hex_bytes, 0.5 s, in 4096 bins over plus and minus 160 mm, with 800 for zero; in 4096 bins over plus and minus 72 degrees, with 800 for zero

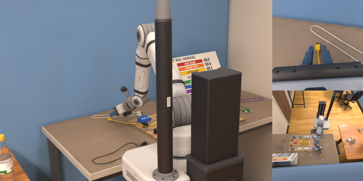R -145 708 1889, -65 53 54, 63 -1 77, 22. Base. Camera 1576, -1 29 96, 100 3 0

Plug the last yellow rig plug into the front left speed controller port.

7BB80793380C8027FBCBF800800800
